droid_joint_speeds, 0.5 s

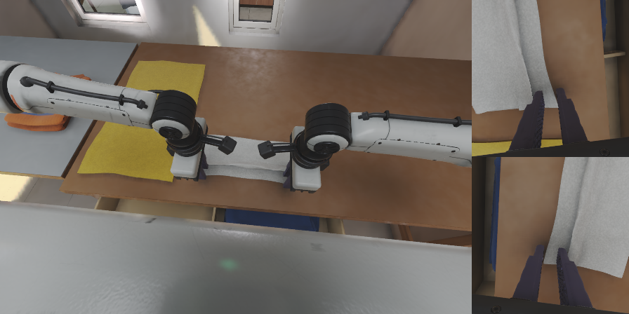R joints 69 36 -91 121 62 -87 -4, 367 -113 169, 11 -1 -99, 99 0 11, 20. L joints 82 37 -105 121 68 -76 -3, 369 122 169, 11 0 -99, -99 1 -11, 20. Torso joints 373. Base. Head 6 60. Camera 136 7 670, 50 5 -87, 10 -100 0

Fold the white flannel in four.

[0.07, 0.01, 0.10, 0.08, 0.23, -0.12, 0.03, 0.78, 0.08, 0.03, 0.10, 0.08, 0.25, -0.11, -0.02, 0.78, 0.000, 0.000, 0.000, 0.000, 0.00, 0.00]
